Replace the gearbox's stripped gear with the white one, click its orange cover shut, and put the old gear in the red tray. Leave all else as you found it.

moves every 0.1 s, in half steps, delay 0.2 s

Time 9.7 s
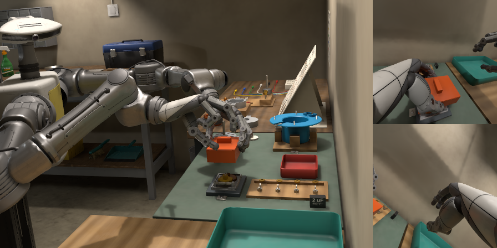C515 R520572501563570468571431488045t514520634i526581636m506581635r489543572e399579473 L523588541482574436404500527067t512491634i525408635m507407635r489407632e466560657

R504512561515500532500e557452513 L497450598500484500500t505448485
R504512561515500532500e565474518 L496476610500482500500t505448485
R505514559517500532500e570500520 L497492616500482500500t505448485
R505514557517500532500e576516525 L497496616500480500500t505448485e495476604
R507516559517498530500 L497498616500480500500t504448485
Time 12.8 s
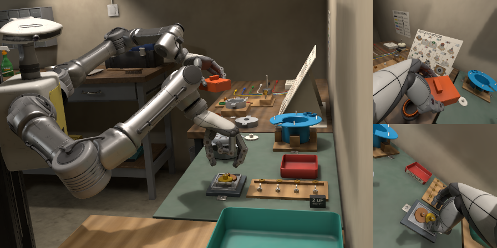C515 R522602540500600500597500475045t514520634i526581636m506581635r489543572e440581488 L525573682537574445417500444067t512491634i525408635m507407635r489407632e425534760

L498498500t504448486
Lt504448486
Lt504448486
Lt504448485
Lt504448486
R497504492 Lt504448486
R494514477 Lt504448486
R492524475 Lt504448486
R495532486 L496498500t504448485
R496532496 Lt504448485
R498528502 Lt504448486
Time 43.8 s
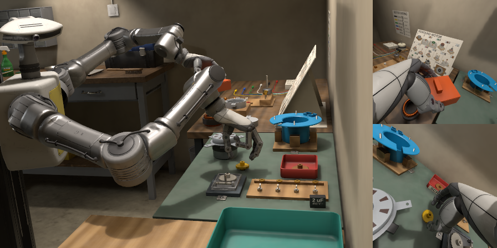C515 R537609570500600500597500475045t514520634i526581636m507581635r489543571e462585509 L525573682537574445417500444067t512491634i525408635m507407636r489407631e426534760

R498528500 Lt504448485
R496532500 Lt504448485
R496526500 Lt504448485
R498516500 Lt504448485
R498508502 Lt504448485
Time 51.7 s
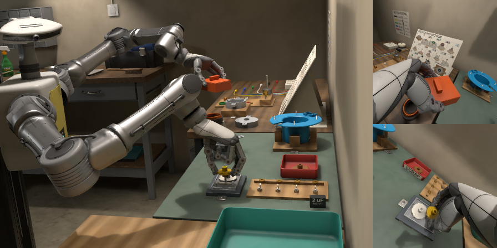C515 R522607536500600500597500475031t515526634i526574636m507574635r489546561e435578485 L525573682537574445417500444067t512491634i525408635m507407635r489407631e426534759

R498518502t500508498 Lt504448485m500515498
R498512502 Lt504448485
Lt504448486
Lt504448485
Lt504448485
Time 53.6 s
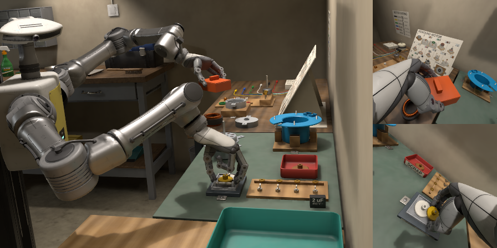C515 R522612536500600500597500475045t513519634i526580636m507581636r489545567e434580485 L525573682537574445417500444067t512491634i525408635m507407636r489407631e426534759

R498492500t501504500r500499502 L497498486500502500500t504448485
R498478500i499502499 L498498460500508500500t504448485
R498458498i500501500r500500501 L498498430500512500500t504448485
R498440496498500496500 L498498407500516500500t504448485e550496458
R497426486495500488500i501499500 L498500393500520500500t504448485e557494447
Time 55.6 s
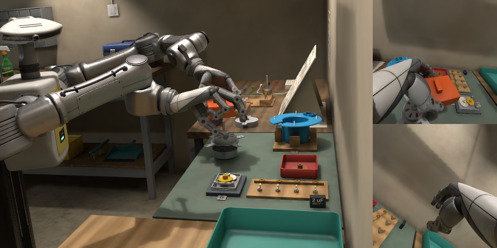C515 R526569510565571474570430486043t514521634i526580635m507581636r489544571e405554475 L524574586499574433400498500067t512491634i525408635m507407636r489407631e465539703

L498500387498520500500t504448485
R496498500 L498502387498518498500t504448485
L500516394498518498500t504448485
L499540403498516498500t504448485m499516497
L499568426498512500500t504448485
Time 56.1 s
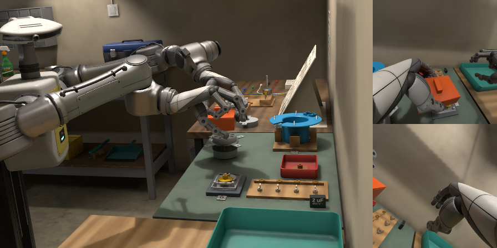C515 R526569510565571473570430486043t514521634i526580635m507581636r489544571e404554475 L523575555486574435402498519067t512491634i525408635m507407636r489407631e468547674

L500590456498508500500t504448485
L500594482t504448485m499515498
L500580498t504448485e501544492
L498552504t504448486e500522498
L498522504t504448485e498508496
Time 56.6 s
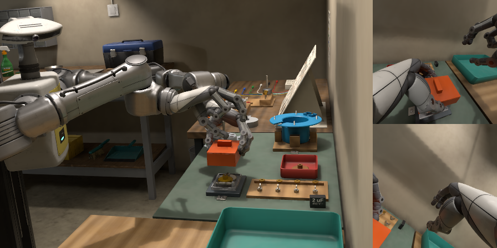C515 R526569510565571474570430486043t514521634i526580635m507581636r489544571e404554475 L523595540480574436404498528067t512491634i525408635m506407636r489407631e466562656

Lt504448485
Lt504448485
Lt504448485
Lt504448485
Lt504448485
L496496504t504448485
Lt504448485
Lt504448485
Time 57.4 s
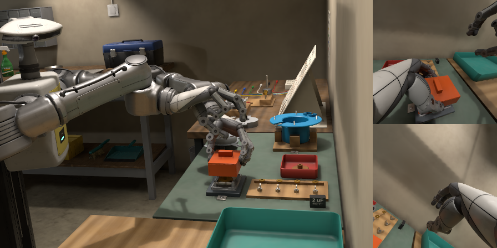C515 R526569510565571474570430486043t514521634i526580635m507581636r489544571e404554475 L523600540480574435404498527067t512491634i525408635m506407636r489407631e466564656

Lt504448485
Lt504448485
L498498502t504448485
L498506502t504448485
L496514502498500498500t504448485
L496524502t504449485
L498528504t504449485e498512496
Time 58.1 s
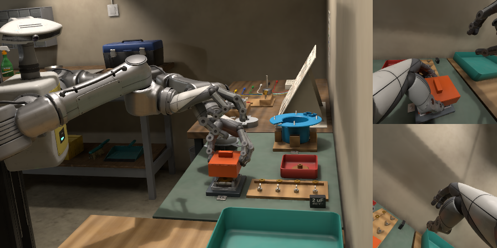C515 R526569510565571474570430486043t514521634i526580635m507581636r489544571e404554475 L524601541480574435404498527067t512491634i525408635m506407636r489407631e466564656

L498530504t504449485e499508492
L496524502t504449486e499510490
L496520502t504449486e499512488
L496516502t504449486e499512488
L498518504t504448486e499512490
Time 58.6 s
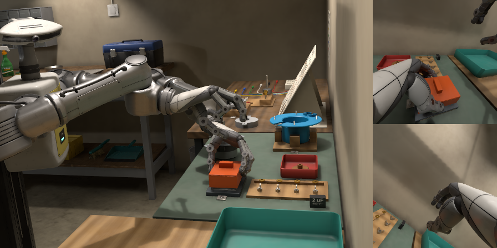C515 R526569510565571474570430486043t514521634i526580635m507581636r489544571e404554475 L523609540481573435404499527067t512491634i525408635m506407636r489407631e466567657

L498520504t504448486e499516492
L498526502t504448486e497516490
L498530502t505448486m500516497e497512490
L498530502t505448486e497514492
L498530502504502500500t505448485r499507500e497514492
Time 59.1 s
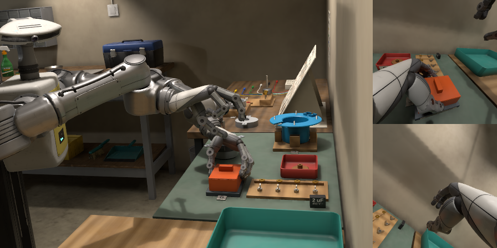C515 R526569510565571473570430486043t514521634i526580635m507581636r489544571e404555475 L523611541481573434404499527067t512491634i526408635m507407635r490407631e466567656

L498520500t505448485e497504490
L498510500t505448486
L498500502t505448486
L498492502t505448486
L498492502t505448486
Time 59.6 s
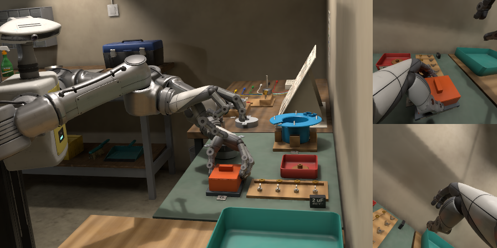C515 R526569510565571474570430486043t514521634i526580635m507581636r489544571e405555475 L523611541481574435404499527067t512491634i526408635m508407635r489407631e466565655

Lt505448486
L498492504t505447486i498530495
Lt505448486
Lt503459492i498523497m500511498r500505500
Lt501486500i499508500m500504500r500502500
Lt500501500i500499500m500499500r500499500
hold
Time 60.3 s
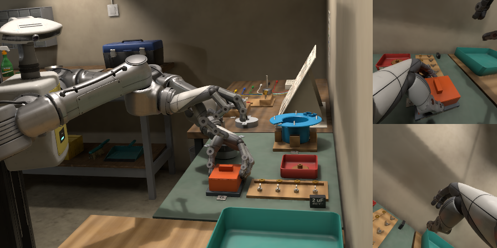C515 R526569510565571474570430486043t514521634i526580635m507581636r489544571e404554475 L523610540481574435404499527068t512492634i525408635m507407635r489407632e466564656

L496494504t500499500i500499500m500499500r500499500
Lt500499500i500499500m500499500r500498500
Lt500501500i500497500m500497500r500497500
Lt499504499i500493500m500494500r500494500
Lt499507499i500491500m500491500r500491500
Lt499506500i500492500m500491500r500491500
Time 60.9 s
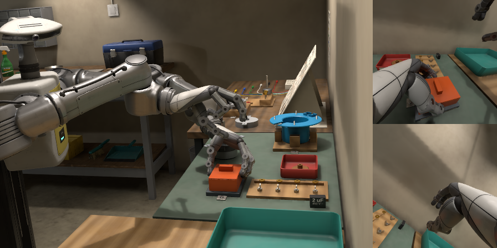C515 R526569510565571474570430486043t514521634i526580635m507581636r489544571e404554475 L523610541480574435404499528073t511495634i525405635m507405635r489404632e466564656

Lt500502501i500496500m500495500
Li499500500m500499500r500499500
Li500502500m500502500r500502500
Lt500499500i500503500
Lm500503500r500503500
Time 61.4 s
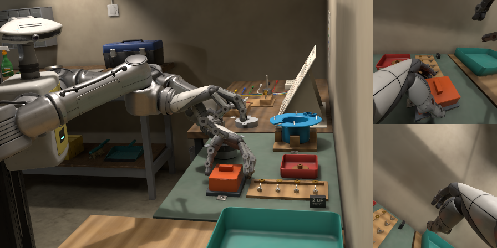C515 R526569510565571474570430486043t514521634i526580635m507581636r489544571e404554475 L523610541480574435404499528088t510501634i525396636m507395636r489395632e466564656

hold
L496494502
L496476502
L498454504
L499430508
L501416514
L507416535
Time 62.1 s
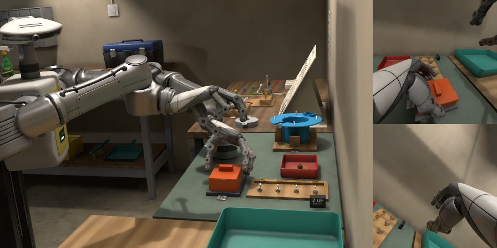C515 R526569510565571474570430486043t514521634i526580635m507581636r489544571e404554475 L523606541480574436404499528085t510500634i525398636m507398636r489398632e466561656

L513428559
L519444576
L521460580
L518470568
L512478549
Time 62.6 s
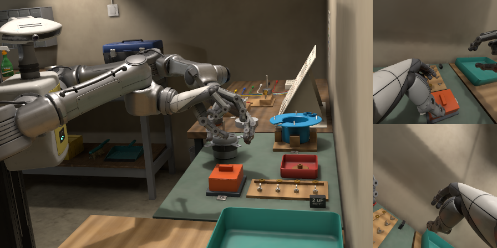C515 R526569510565571474570430486043t514521634i526580635m507581636r489544571e404554475 L527587551481574435404499527085t510500634i525398636m507398636r489398632e467550667

L504488526
hold
hold
hold
hold
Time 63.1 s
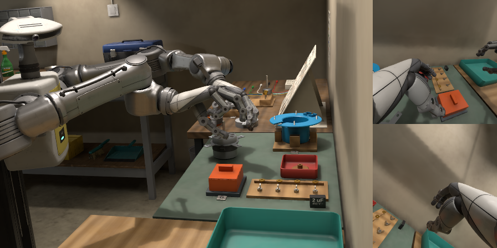C515 R526569510565571474570430486043t514521634i526580635m507581636r489544571e404554475 L530582562481574435404499528085t510500634i525398635m507398636r489398632e469549676

hold
hold
hold
hold
hold
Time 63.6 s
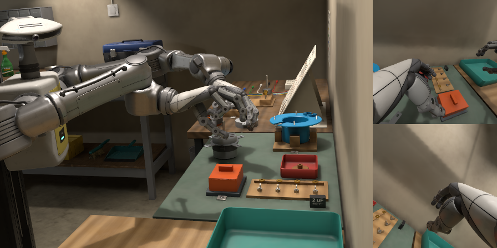C515 R526569510565571474570430486043t514521634i526580635m507581636r489544571e404554475 L530582562480574435404499528085t510500634i525398636m507398636r489398632e469549676

hold
hold
hold
hold
hold
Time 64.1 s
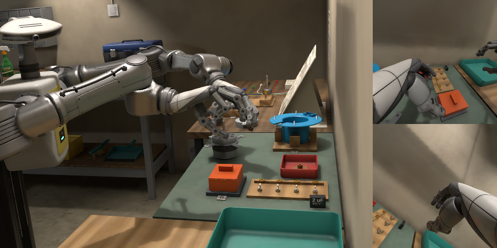C515 R526569510565571474570430486043t514521634i526580635m507581636r489544571e404554475 L530582562480574435404499528085t510500634i525398636m507398636r489398632e469549676

done
